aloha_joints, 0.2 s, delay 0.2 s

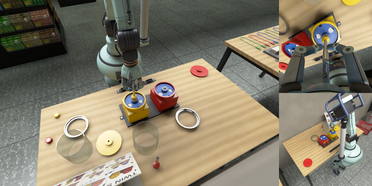R joints 8 9 127 2 37 137, 354 -46 224, 1 0 -100, -83 -55 -1, 14, tips 0 -16 144, 13 6 144, -12 8 144. Torso joints 291. Base. Camera 793 -185 718, -61 24 -76, 39 92 -3
[0.132, 0.152, 2.222, 0.036, 0.642, 2.396, 0.10, 0.000, -0.016, 0.144, 0.013, 0.006, 0.144, -0.012, 0.008, 0.144, 0.291, 0.000, 0.000, 0.000]

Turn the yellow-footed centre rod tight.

[0.130, 0.154, 2.219, 0.028, 0.644, 1.453, 0.13, 0.000, -0.017, 0.144, 0.015, 0.008, 0.144, -0.014, 0.009, 0.144, 0.291, 0.000, 0.000, 0.000]
